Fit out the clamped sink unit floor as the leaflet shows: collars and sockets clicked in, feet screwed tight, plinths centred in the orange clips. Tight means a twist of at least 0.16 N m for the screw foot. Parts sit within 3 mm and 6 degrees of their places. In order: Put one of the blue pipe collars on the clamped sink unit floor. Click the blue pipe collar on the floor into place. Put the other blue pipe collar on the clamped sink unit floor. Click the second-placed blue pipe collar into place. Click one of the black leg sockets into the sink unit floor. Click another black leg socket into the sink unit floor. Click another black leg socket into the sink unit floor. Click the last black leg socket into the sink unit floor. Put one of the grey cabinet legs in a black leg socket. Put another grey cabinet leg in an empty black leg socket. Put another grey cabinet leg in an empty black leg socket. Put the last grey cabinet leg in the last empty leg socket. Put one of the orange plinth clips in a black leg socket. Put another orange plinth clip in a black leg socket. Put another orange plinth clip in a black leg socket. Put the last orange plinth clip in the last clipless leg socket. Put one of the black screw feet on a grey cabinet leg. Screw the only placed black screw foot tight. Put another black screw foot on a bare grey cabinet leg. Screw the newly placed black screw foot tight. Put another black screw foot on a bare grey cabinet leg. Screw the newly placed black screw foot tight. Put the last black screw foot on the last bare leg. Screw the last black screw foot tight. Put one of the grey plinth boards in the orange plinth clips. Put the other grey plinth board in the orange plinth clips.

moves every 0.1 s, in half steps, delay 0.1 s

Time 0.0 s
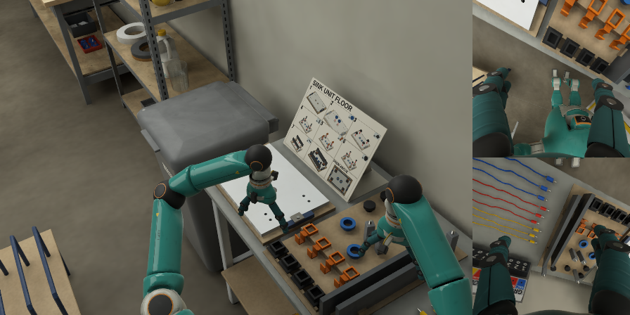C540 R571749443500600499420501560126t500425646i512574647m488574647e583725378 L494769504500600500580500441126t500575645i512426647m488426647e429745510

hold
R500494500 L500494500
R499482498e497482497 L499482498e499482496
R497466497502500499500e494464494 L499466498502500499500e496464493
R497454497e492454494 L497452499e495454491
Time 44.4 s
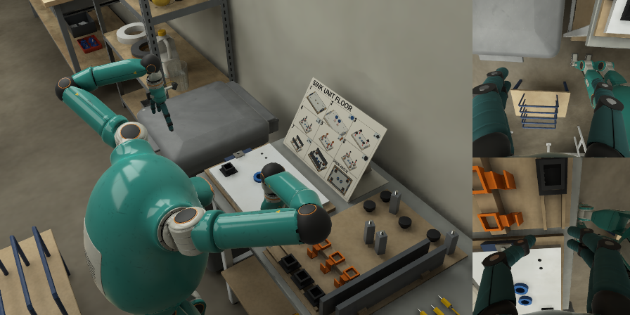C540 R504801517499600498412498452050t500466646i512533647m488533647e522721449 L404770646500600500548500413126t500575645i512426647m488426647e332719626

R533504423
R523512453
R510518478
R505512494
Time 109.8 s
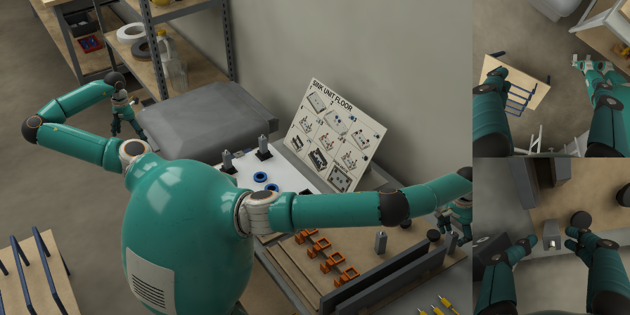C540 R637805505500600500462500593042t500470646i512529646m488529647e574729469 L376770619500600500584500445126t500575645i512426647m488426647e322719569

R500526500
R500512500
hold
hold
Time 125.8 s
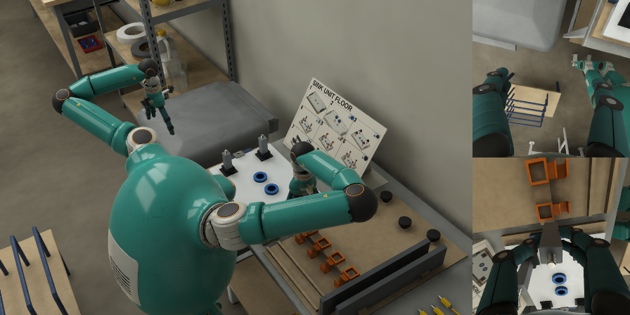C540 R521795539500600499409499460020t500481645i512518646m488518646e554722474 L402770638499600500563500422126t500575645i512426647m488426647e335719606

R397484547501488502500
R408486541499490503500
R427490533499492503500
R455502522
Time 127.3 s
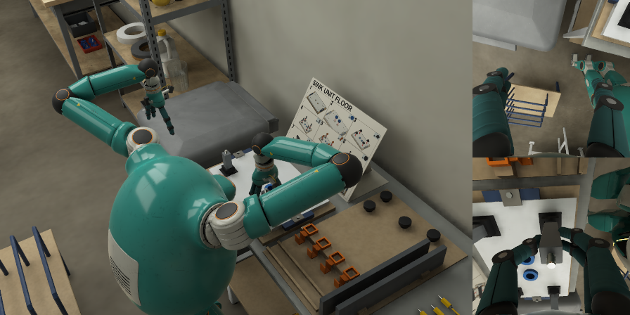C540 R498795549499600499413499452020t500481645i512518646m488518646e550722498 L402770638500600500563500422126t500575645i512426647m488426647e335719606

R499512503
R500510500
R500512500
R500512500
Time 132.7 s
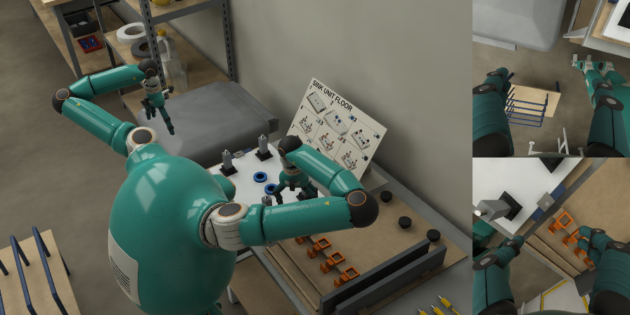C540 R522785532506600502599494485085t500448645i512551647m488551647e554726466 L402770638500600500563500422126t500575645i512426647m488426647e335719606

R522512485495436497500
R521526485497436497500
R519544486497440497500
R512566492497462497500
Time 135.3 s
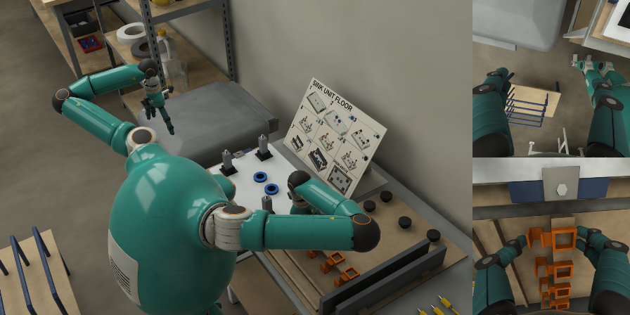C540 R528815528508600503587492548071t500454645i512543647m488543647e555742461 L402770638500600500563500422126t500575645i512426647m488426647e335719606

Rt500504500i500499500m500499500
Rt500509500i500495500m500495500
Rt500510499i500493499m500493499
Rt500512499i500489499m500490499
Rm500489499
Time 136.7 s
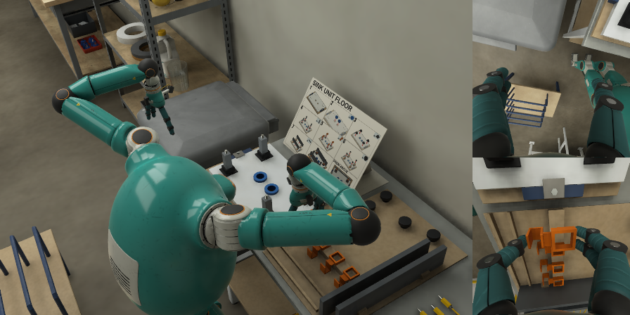C540 R528795528508600503587491548069t500456646i512542647m488542647e554733459 L402770638500600500563500422126t500575645i512426647m488426647e335719606

R471400534
R448438562
R430476585
R423496595e493492640
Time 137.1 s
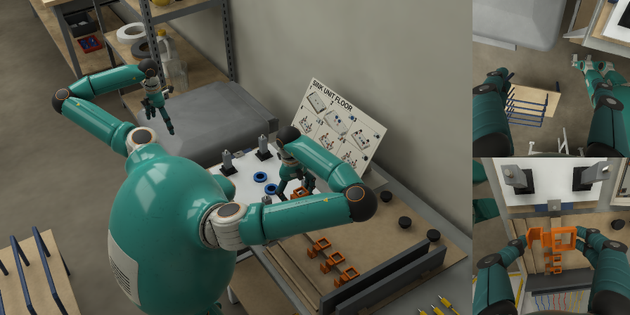C540 R519778538508600503587492548069t500456646i512542647m488542647e554723469 L402770638499600500563500422126t500575645i512426647m488426647e335719606

R423500595e481490634
R422502593e469492629
R420502594503500501500e458496622
R421500596e450496614
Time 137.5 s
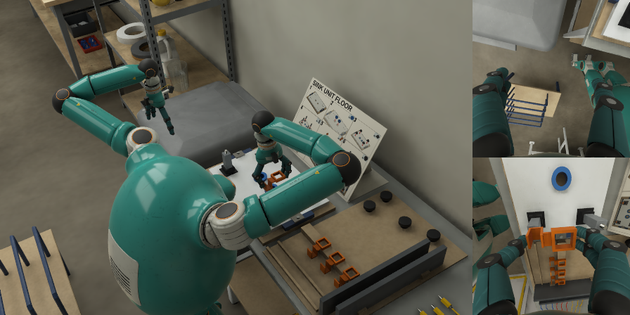C540 R502778559508600502587492548069t500456646i512542647m488542647e550721499 L402770638499600500563501422126t500575645i512426647m488426647e335719606

R423500595e441496606
R423504595e433500601
R423502595e426498592
R422500593
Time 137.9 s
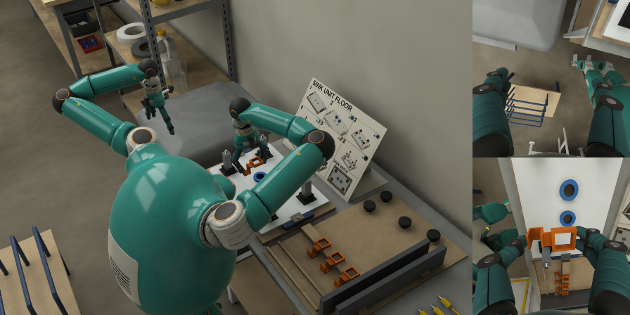C540 R483778582508600503588492548069t500456646i512542647m488542647e532720529 L402770638499600500563501422126t500575645i512426647m488426647e335719606

R422500593
R423500595
R426504592
R436512578
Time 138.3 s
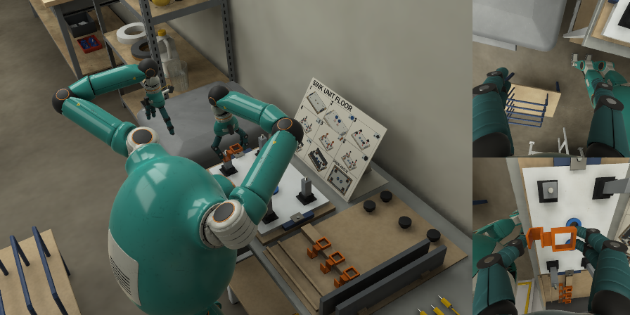C540 R466779602508600502588492548069t500456646i512542647m488542647e511722545 L402770638499600500563501422126t500575645i512426647m488426647e335719606

R451520559
R473524536
R492524515
R501518504
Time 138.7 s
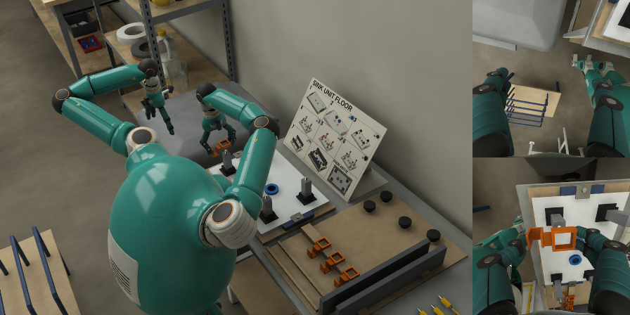C540 R459783611508600503588492548069t500456646i512542647m488542647e500724550 L402770638499600500563500422126t500575645i512426647m488426647e335719606

R500510500503500501500
R500504500
R500502500
hold
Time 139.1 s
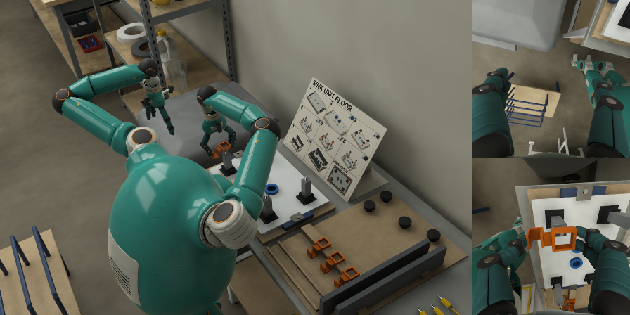C540 R459785611507600504588492548069t500456646i512542647m488542647e501726550 L402770638500600500563500422126t500575645i512426647m488426647e335719606

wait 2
R502510499
R503518501498500501500
R503522501
R501520502499500503500
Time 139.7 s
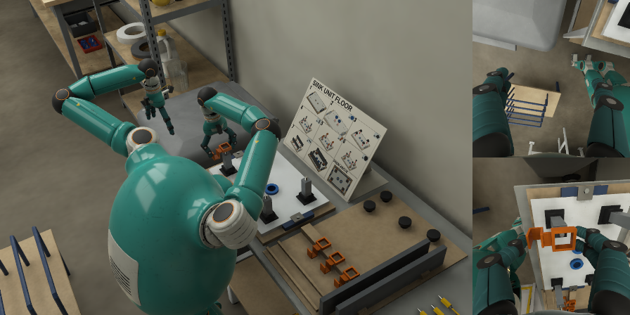C540 R459787611507600503588492548069t500456646i512542647m488542647e501727550 L402770638500600500563500422126t500575645i512426647m488426647e335719606

R500518500
R500514500
R500510500
R500508500
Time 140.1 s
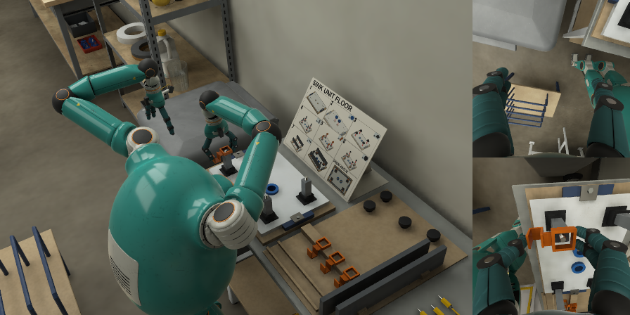C540 R459791611506600503588493548069t500456646i512542647m488542647e501729550 L402770638500600500563500422126t500575645i512426647m488426647e335719606

R500510500
R499512498
R499508498
R500504500
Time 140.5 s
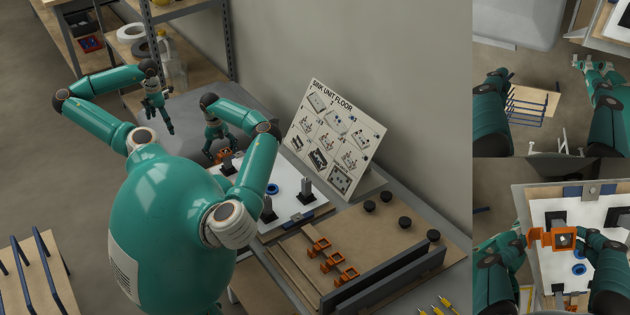C540 R459793611506600503588493548069t500456646i512542647m488542647e501730551 L402770638500600500563500422126t500575645i512426647m488426647e335719606

hold
hold
R500508500
R500518500
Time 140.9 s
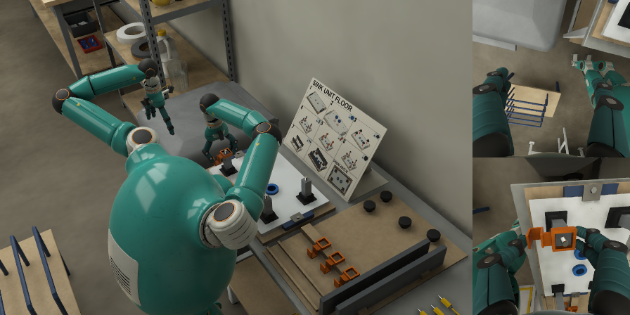C540 R459794611506600503588493548069t500456646i512542647m488542647e501731551 L402770638500600500563500422126t500575645i512426647m488426647e335719606

R500528500
R500534500
R502538499
R500538500
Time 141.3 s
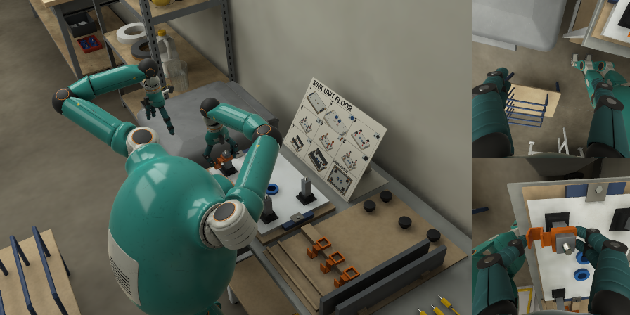C540 R459799611506600503588493548069t500456646i512542647m488542647e501734551 L402770638500600500563500422126t500575645i512426647m488426647e335719606

R500534500
R500532500
R500524500
R500514500
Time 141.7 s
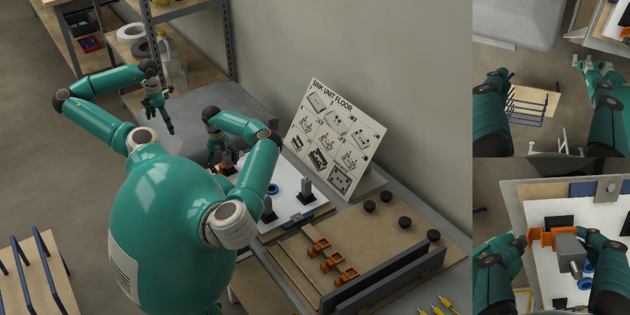C540 R459807611506600502588493548069t500456646i512542647m488542647e501738551 L402770638500600500563500422126t500575645i512426647m488426647e335719606

R502508499
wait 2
Rt500506499i500495500m500495500
Rt500499500i500500501m500500501
Rt500499500i500502500m500502500
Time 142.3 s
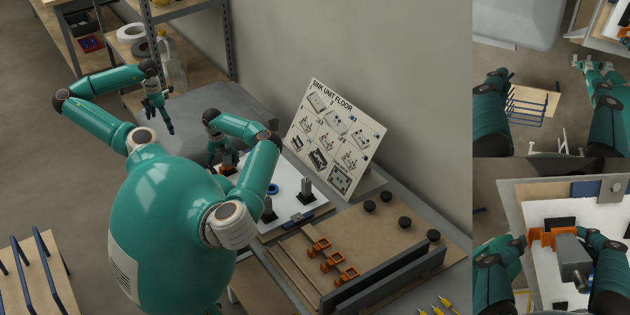C540 R459809611506600503588493548069t500456646i512542647m488542646e501739551 L402770638500600500563500422126t500575645i512426647m488426647e335719606

Rt500498500i500503500m500503500
Rt500497500i500504500m500504500
Rt500494500i500506500m500506500
Rt500495500
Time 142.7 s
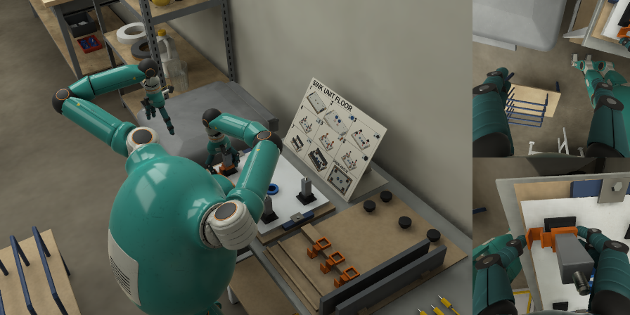C540 R459809611506600503588493548076t500453645i512546647m488546647e501739551 L402770638500600500563500422126t500575645i512426647m488426647e335719606

Rt500497500
Rm500501500
hold
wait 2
R500486500
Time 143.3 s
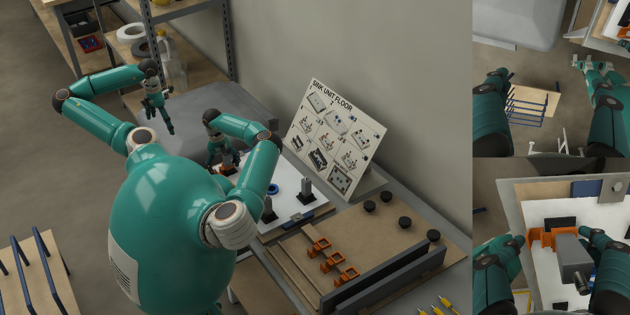C540 R459809611506600503588493548084t500449646i512550647m488550647e501739551 L402770638500600500563500422126t500575645i512426647m488426647e335719606

R500470500
R500444500
R499422498
R507402489
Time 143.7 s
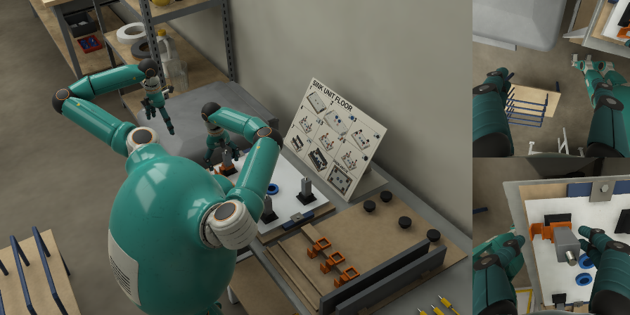C540 R459798611506600503588493548084t500449646i512550647m488550647e502733551 L402770638500600500563500422126t500575645i512426647m488426647e335719606

R519398473t500499500i500501500m500501500
R543432443
R566474415
R578498400
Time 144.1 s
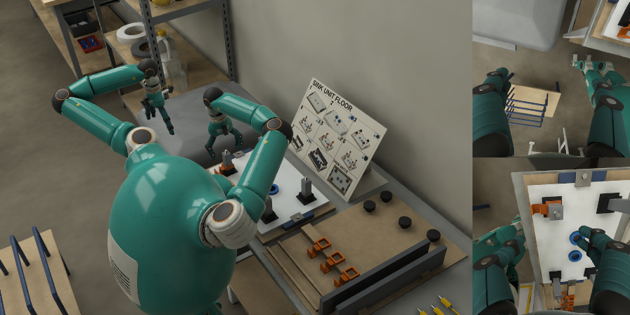C540 R466783602506600503588493548085t500448646i512550647m488550647e509724546 L402770638500600500563500422126t500575645i512426647m488426647e335719606

R579502398497500499500
R579502398
R577502398
R577504398
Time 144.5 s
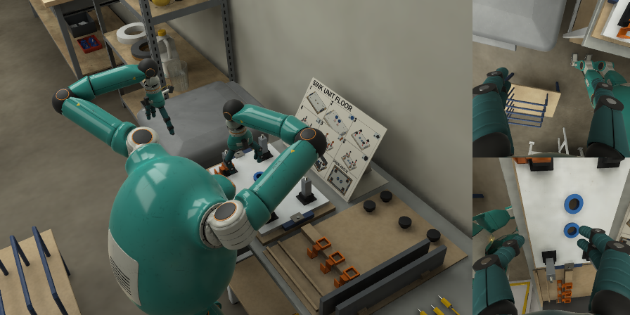C540 R483783580507600503588492548085t500448646i512550647m488550647e532723530 L402770638500600500563500422126t500575645i512426647m488426647e335719606

R579504398
R580502400
R580502400e552498377
R577502398
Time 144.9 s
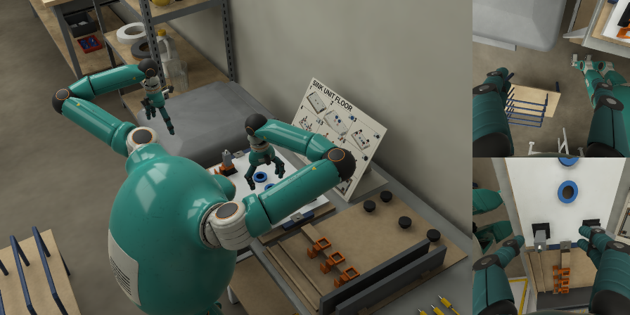C540 R501783558507600503588492548085t500448646i512550647m488550647e548724507 L402770638500600500563500422126t500575645i512426647m488426647e335719606

R577502398
R578502400
R580502400499500498500
R580502400e480492349
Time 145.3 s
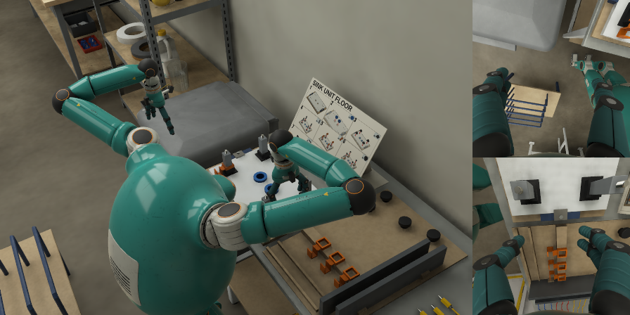C540 R520784533507600503587492548085t500448646i512550647m488550647e554725468 L402770638500600500563500422126t500575645i512426647m488426647e335719606

R577506403e466490356
R567530412e460500378
R555560428
R533578458
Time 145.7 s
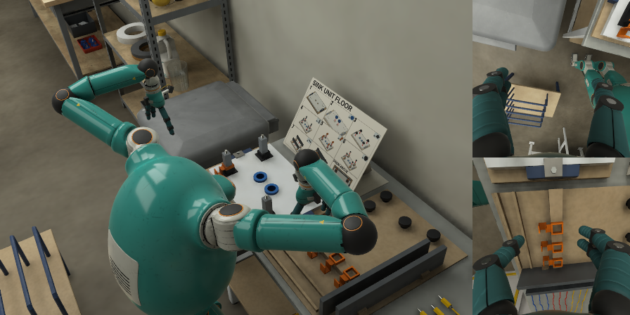C540 R533788516507600503588492548085t500448646i512551647m488550647e548724445 L402770638500600500563500422126t500575645i512426647m488426647e335719606

R512582486
R503562501
R501538502
R500518500
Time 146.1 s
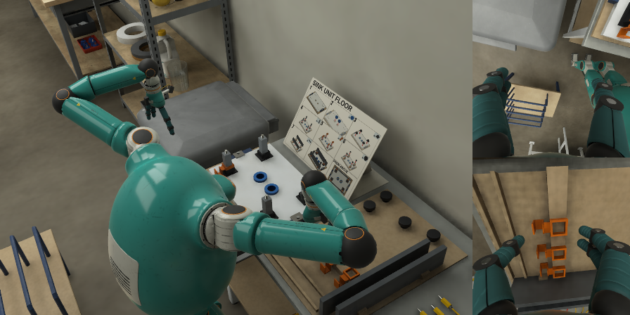C540 R536803513507600502587493548085t500448646i512551647m488550647e547730440 L402770638500600500563500422126t500575645i512426647m488426647e335719606

hold
hold
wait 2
R500508500
R500520500
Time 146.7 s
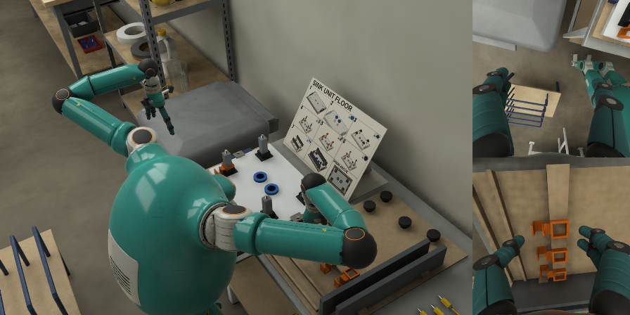C540 R536805513508600503587492548085t500448646i512551647m488550647e548731440 L402770638500600500563500422126t500575645i512426647m488426647e335719606

R499534498
R499542498499498498500
R500536500
R500526500
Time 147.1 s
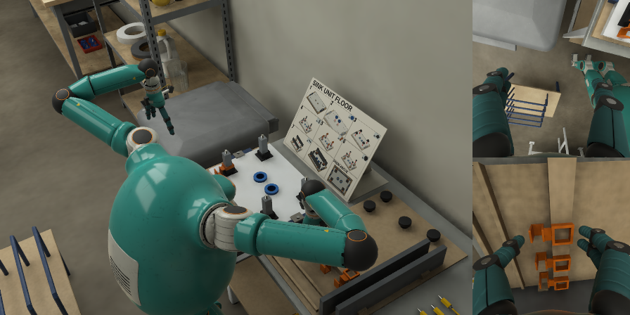C540 R536812512508600502587492549085t500448646i512551647m488550647e549734441 L402770638500600500563500422126t500575645i512426647m488426647e335719606

R500514500
hold
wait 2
Rt500509500i500492500m500492500
Rt500513500i500489500m500489500
